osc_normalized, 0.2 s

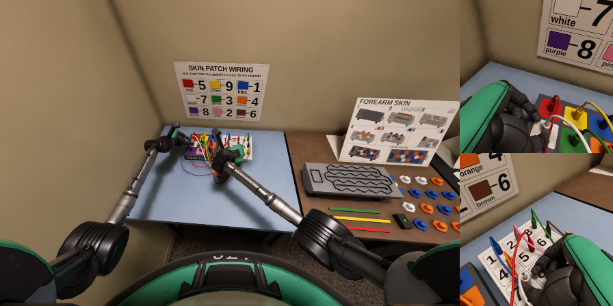R 564 5 63, 57 34 -75, 43 -90 -8, 8, tips 15 30 124, 15 63 125, 7 43 73, -10 40 63, -21 40 57. L 631 204 61, 32 -58 -75, -86 -51 2, 8, tips 15 -30 124, 15 -63 125, 6 -43 74, -10 -41 63, -22 -39 57. Base. Head 0 49. Camera 89 1 618, 64 0 -77, 0 -100 0

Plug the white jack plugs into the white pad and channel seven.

[-0.065, -0.103, 0.112, -0.006, -0.013, 0.083, 0.77, 0.000, 0.000, 0.000, -0.004, 0.006, 0.000, -0.006, 0.001, 0.009, 0.001, 0.000, 0.008, -0.002, -0.001, 0.012, -0.036, 0.043, 0.087, 0.000, 0.000, 0.000, 0.84, 0.000, 0.000, 0.000, 0.002, 0.009, 0.000, 0.000, 0.000, 0.000, 0.000, 0.000, 0.000, 0.000, 0.000, 0.000, 0.000, 0.000, 0.000, 0.000, 0.000]
